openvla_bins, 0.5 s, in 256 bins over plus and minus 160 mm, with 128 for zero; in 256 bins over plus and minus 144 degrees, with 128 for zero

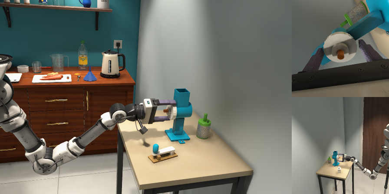R 104 58 1094, 96 -3 26, -16 71 69, 90. Base. Camera 1417, 7 -93 -37

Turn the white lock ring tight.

128 128 128 111 129 123 178 128 128 128
